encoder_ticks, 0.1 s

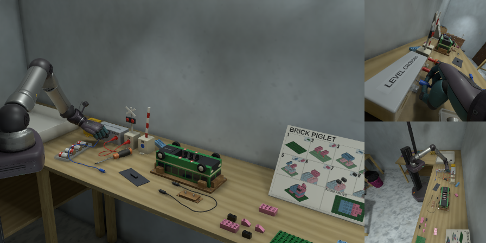R joints -64 73 -4 68 -59 64 163, 493 411 29, 44 3 -90, 54 -80 24, 1, tips 18 35 106, 18 57 108, 7 45 62, -10 43 56, -22 42 51. Torso joints 760. Base. Camera 28 -1599 943, 38 85 -37, 91 -41 0
1325,2883,1997,2820,1379,2778,3898,1,18,35,106,18,57,108,7,45,62,-10,43,56,-22,42,51,760,0,0,2048

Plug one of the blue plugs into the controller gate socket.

1331,2894,1998,2789,1382,2786,3879,0,21,56,93,23,37,93,7,45,63,-10,43,55,-22,41,51,760,0,0,2048
